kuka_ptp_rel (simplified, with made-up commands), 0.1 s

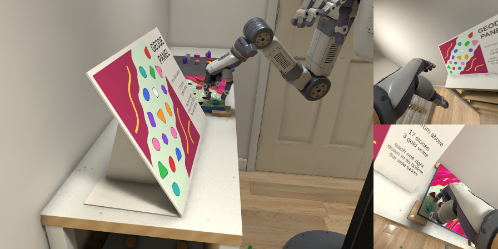R joints -9 13 8 137 -3 -96 27, 401 -331 904, 1 -2 -100, 86 -51 2, 18, tips 15 24 124, 15 69 126, 7 45 64, -10 42 57, -22 41 52. L joints 125 17 -97 143 -113 99 -54, 381 22 1162, 35 0 -94, -94 -2 -35, 96, tips 15 12 123, 21 -106 124, 4 -106 125, -13 -107 122, -28 -104 102. Torso joints 740. Base. Camera 832 470 1257, -34 -82 -45, -93 37 2

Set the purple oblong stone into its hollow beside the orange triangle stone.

R: PTP_REL {A1 -1.56, A2 1.66, A3 3.71, A4 0.85, A5 5.38, A6 1.01, A7 -2.77}
R: GRIP(14.5)
R: SET_middle({middle_x 0.0, middle_y 0.6, middle_z 1.4})
R: SET_ring({ring_x 0.1, ring_y -1.2, ring_z 3.4})
R: SET_little({little_x 0.0, little_y -0.6, little_z 2.1})
L: PTP_REL {A1 0.04, A2 -0.14, A3 0.08, A4 -0.02, A5 0.11, A6 0.08, A7 0.08}
